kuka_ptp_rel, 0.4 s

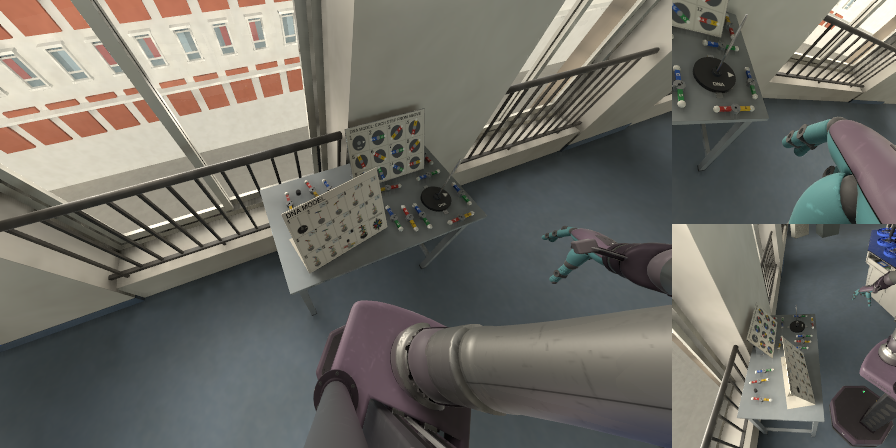R joints 70 10 22 116 42 37 -80, 392 -248 403, 0 0 -100, 100 0 0, 96, tips 15 -12 123, 24 105 124, 6 106 125, -10 40 66, -22 39 60. Torso joints 832. Base. Camera 2 177 921, 48 18 -86, 36 -93 0

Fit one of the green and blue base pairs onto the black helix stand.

PTP_REL {A1 -0.06, A2 0.05, A3 0.01, A4 -0.03, A5 -0.06, A6 -0.06, A7 0.09}
SET_base({forward 55.1, left -4.5, turn_left 3.44})
